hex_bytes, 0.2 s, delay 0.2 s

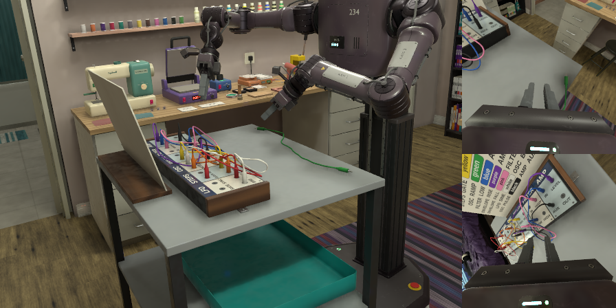R -113 299 1448, -19 83 -53, 7 55 83, 22. L 100 402 1522, -64 69 33, 45 -2 89, 19. Base. Camera 491, -2 33 94, 100 6 0

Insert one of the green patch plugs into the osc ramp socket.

7EB9A26DD86776E2FACBE778967857800800800D32800800800
